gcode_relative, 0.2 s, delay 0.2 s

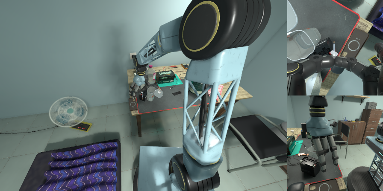R 600 244 908, 0 0 -100, -57 82 0, 0, tips 0 -13 157, 30 95 176, 0 6 159, -30 95 176. Base. Head 2 48. Camera 19 206 1496, 67 2 -74, 3 -100 0

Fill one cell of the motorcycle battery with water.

G91 G1 X1.2 Y-1.0 Z0.1
